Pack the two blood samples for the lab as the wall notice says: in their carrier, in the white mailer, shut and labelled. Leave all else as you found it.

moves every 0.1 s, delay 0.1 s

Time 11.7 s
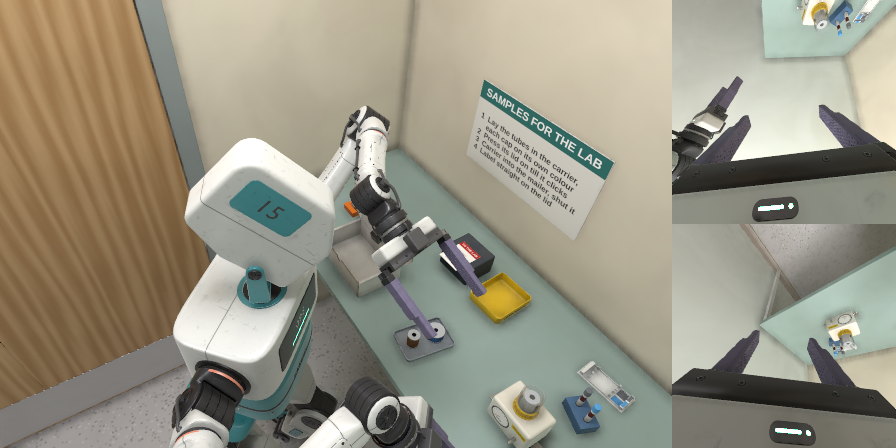C546 R547722311551585487525500597090e451681275 L554683370558547433576500565128e517664489

B511500504
B502500504
L498499500 B500500511
B501500520
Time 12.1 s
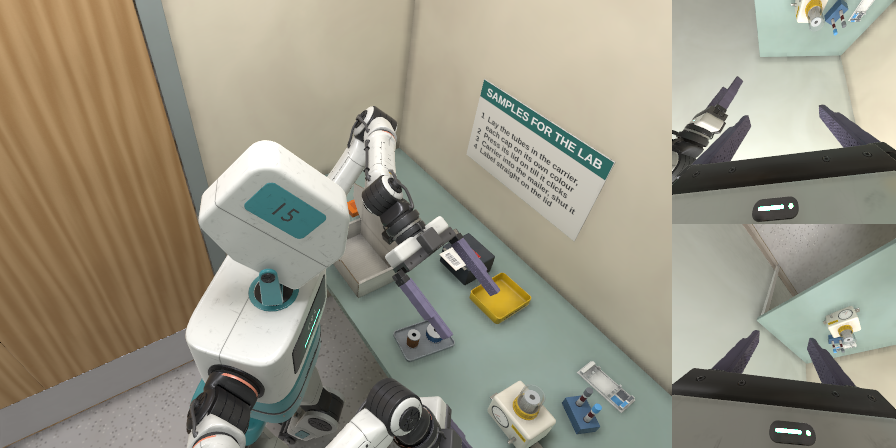C546 R552721312552585488523500597090e460681274 L558683370559547434574500567128e521664489

B503500530
L501501501 B504500539
R500500501 B505500548
L500500501 B505500556
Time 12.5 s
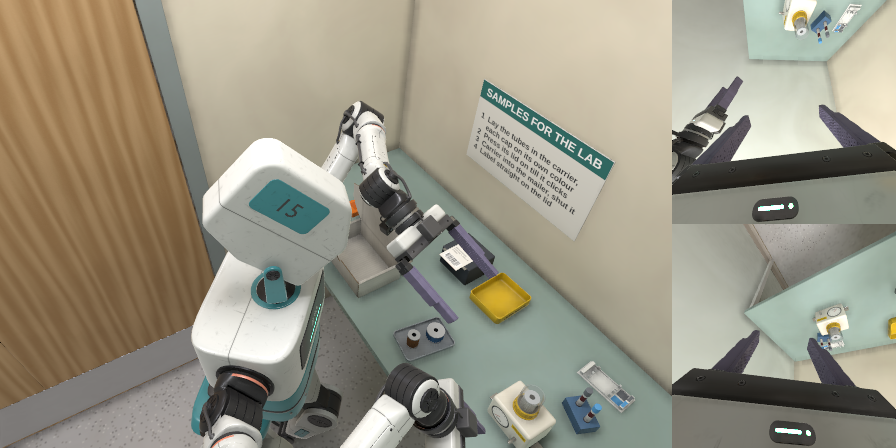C546 R563721325553585494511500599090e477681276 L563683384566547442566500575128e511664497

R501500501 B505500562
B506500568
B507501573
B507501577
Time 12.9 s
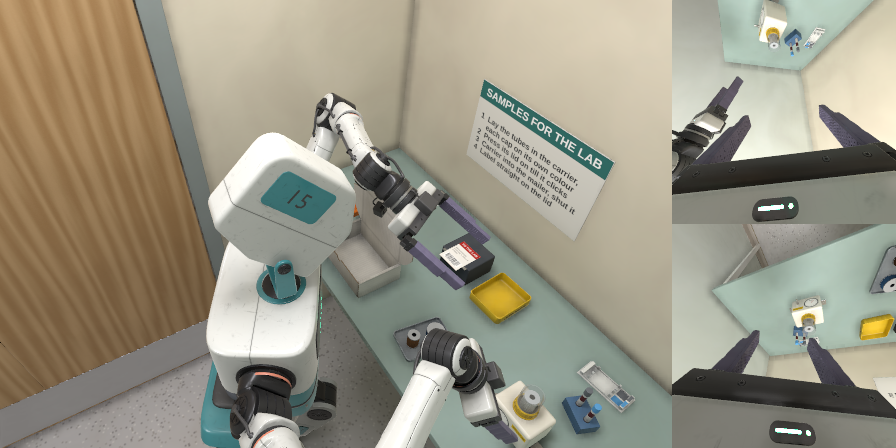C546 R577721345553585504494500600090e497681281 L566683403576547454552500586128e498664504

R500500501 L500500501 B507501579
B507500580
B507500580
B506500579
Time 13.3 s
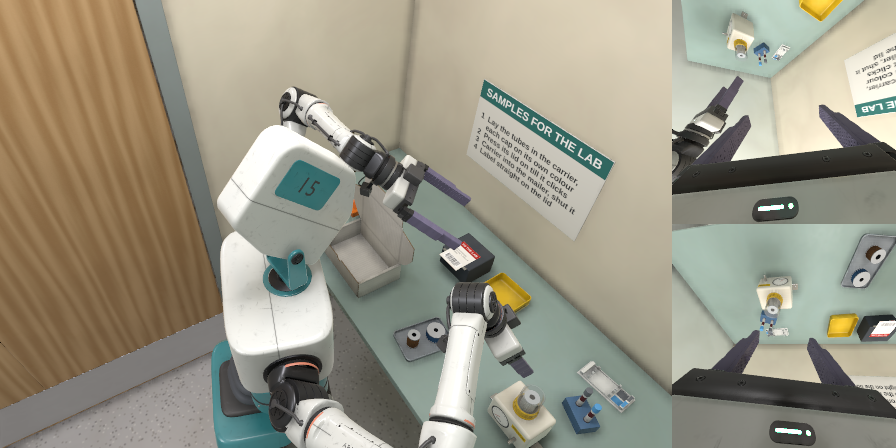C546 R589721378550585516470500595090e527681295 L565683431584547473530500595128e475664513

B506501577
B506501574
B506500570
B506500564
